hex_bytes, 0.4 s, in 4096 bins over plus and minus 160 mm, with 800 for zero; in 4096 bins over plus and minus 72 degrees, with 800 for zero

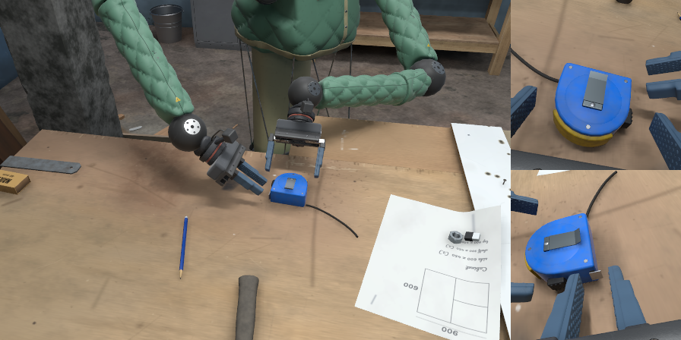R 0 682 812, 78 58 -22, -27 0 -96, 26. L 82 675 862, -19 56 -81, -97 0 23, 110. Camera 732, -1 62 79, 100 1 0

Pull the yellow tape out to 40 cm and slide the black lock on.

800800801800800800C4271080995F800800800000
